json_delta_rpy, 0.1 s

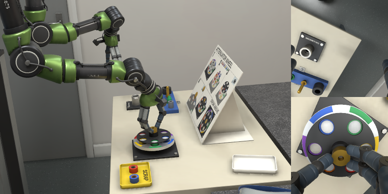R 498 -54 87, 0 0 -100, -75 -66 0, 18, tips 0 -17 144, 12 18 146, -12 17 146. L 309 457 186, 0 0 -100, -43 90 0, 126, tips 0 75 145, 12 -74 147, -12 -74 147. Base. Camera 569 -1539 743, -6 94 -34, 100 4 -7

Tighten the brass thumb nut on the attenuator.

{"right": {"position": {"x": 0.6, "y": -0.3, "z": 0.5}, "rotation": {"roll": 0.0, "pitch": 0.0, "yaw": 0.4}, "grip": 0.03, "thumb": {"thumb_x": 0.0, "thumb_y": -7.0, "thumb_z": 3.0}, "index": {"index_x": 0.0, "index_y": 6.3, "index_z": 2.5}, "middle": {"middle_x": 0.0, "middle_y": 5.5, "middle_z": 2.2}}}
